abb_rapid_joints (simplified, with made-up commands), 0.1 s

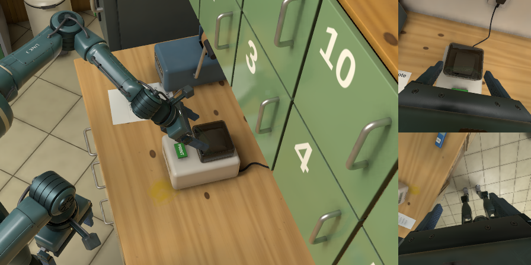R joints 109 4 -87 83 -72 97 -100, 412 61 1198, 0 0 -100, 0 -100 0, 110. L joints 7 87 -18 109 43 -64 75, 463 550 1042, 51 44 -74, 66 -75 1, 96. Torso joints 489. Camera 813 -246 2199, -24 55 -80, 89 45 4
T_ROB_R: MoveAbsJ [108.7,3.9,-86.6,82.7,-72.0,96.8,-99.6], v10, fine, tool0;
T_ROB_R: g_MoveTo 110.0;
T_ROB_L: MoveAbsJ [7.0,87.4,-17.7,108.8,42.8,-63.5,74.5], v10, fine, tool0;
T_ROB_L: g_MoveTo 96.1;
Set_torso [488.7];

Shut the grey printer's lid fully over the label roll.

T_ROB_R: MoveAbsJ [108.7,3.8,-86.6,82.6,-72.0,96.8,-99.6], v20, fine, tool0;
T_ROB_L: MoveAbsJ [8.0,99.4,-20.1,115.7,52.7,-61.8,80.1], v500, fine, tool0;
T_ROB_L: g_MoveTo 110.0;
